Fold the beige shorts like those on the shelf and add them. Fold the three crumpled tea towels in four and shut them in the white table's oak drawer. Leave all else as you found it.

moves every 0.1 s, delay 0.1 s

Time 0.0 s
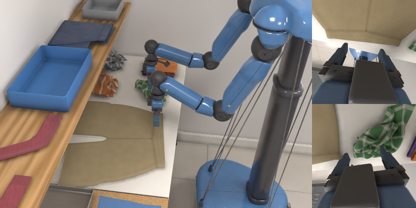C538 R498806685501600500505500600094e576761676 L505798599500600500505500600094e578763574

hold
R498498500500500502500 L504499503500500501500
R493496499500501504492 L509498507500501502492
R488494498501501507500 L516496512501502504500
R482491498501501510486 L522494518501503506494
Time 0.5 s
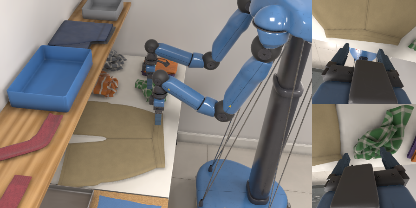C538 R495805685496600500506500600094e576761676 L508797601498600500506500600086e579764574

R479489498501502513500 L527493522501504507500
R476487498501503515495 L530492524501504508494
R475486497502502515500 L531492525501504508500
R475486497502502515494 L531492525502504508494
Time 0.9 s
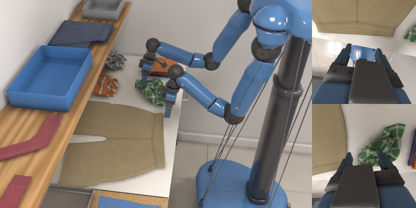C538 R486800684477597503509499600075e577762675 L520794611486599502512499599075e591767573

R474486497501502515500 L531493526502504508500
R475486498501502515494 L531493526501504508494
R475486498502503515500 L530492525501505508500
R476486498502503515494 L531492525502505508495
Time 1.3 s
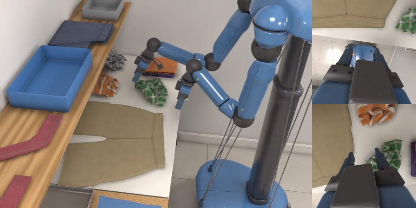C538 R473793683454588507513499599063e578762674 L536790623472596506519500598063e602769569

R476486497501502515500 L530492525502504508500
R478487497501501514500 L527493523501503507500
R482489498501501511500 L523494519501503505500
R487492499501501508500 L517495514501503504500
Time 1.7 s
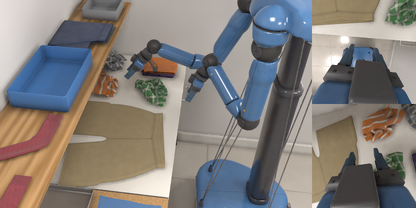C538 R464788682439578510516500599057e578762673 L547787632463593509524500597058e606769566

R492495500500501505500 L509497508
R497499500500501502497 L503499503501500501497
R500500500 L501500501
hold
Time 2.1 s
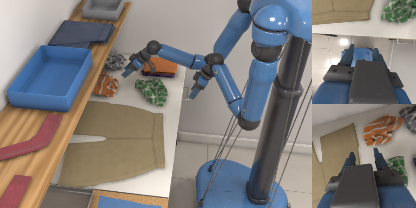C538 R461786682434574511517500599057e578762673 L550786635460591511525500597058e606769566

R501499499500500500497
hold
R500500500
hold
hold
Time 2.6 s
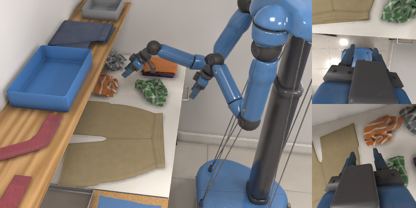C538 R461786682434574511517500599054e578762673 L550786635460591511525500597055e606769566

hold
R500502500 L500502500
R500508500e500508500 L500508500e500508501
R501516500e500517500 L500516499e499517501
R500522500e501522500 L500522499e500522500
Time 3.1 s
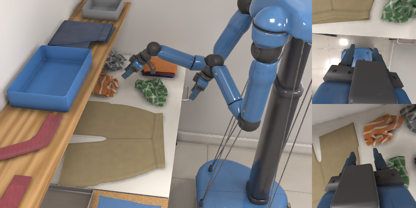C538 R462789682434574511517500599054e578763673 L550789635460591511525500597055e606770565

R499526500e501522500 L500526500e501521498
R500525500e501521500 L500525500e501521499
R501520500e501521500 L500521500e500521501
R501520500e500521500 L500520500e500521501
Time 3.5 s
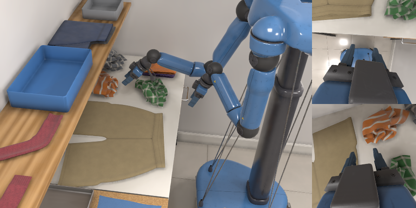C538 R461800682434574511517500599054e578773673 L550800635460591511525500597055e607780565

R500520500e500521500 L500520500e500521501
R500520500e500521500 L500521500e500521500
R500518500e500521500 L500518500e499521502
R500513500e499519500 L501512500e498519504
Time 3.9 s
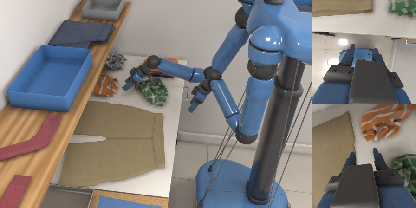C538 R462809682434574511517500599054e578782673 L550809635460591511525500597055e607789565

hold
L500500500
hold
hold
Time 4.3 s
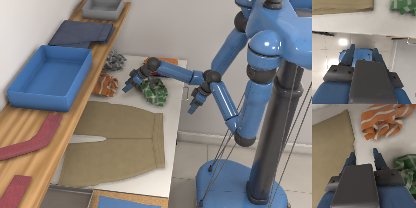C538 R461811682434574511517500599054e578787673 L550811635460591511525500597055e606794566

hold
hold
B504498503
B511494508
B518489512
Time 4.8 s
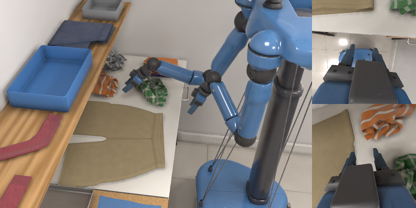C538 R460811681434574511517500599054e576787673 L550811635460591510525500597055e605794566

B524486516
B529484520
B533482523
B536480525
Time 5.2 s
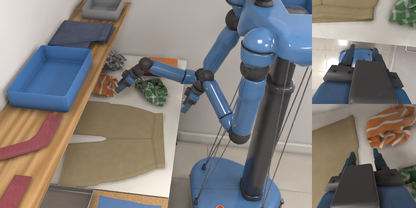C538 R448811680434574508512500599054e565787676 L539811637460591509520500598055e599794571

B537479527
B537479527
B536480525
B533482523
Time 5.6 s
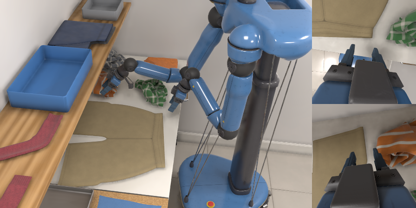C538 R428811674433574503504500600054e545787681 L522811640459591505512500599055e587794578

B529484521
B524486517
B518489513
B512493509
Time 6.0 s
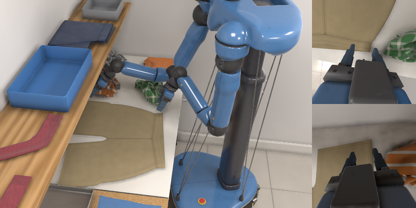C538 R410812669433574498497500600054e526787683 L507811641459591503505500600055e575794584

hold
hold
hold
hold
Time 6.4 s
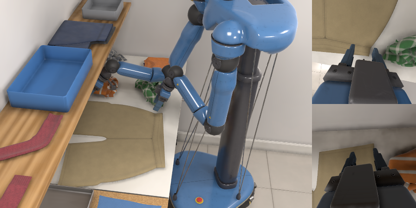C538 R408811668433574497496500600054e524787683 L505811641459591502504500600055e574794584

hold
hold
hold
hold
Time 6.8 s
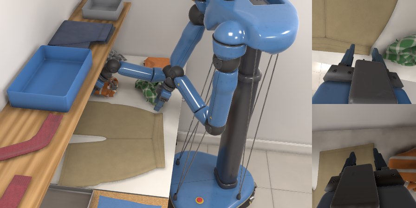C538 R408811668433574497496500600054e524787683 L505811641459591502504500600055e574794584

hold
R497506498 L501507499
R493514495500501499496 L500516498500499499496
R490522493 L500524497
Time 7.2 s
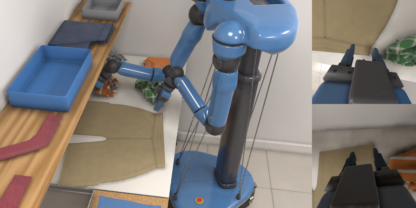C538 R407813667433574498496500600054e523787683 L505813640459591502504500600055e575794583

R487526491500501499493 L500528497500499498492
R489526492500502498500 L501528497500499498500
R492523494500502498500 L501524498500499498500
R496517497 L501517499500499499500
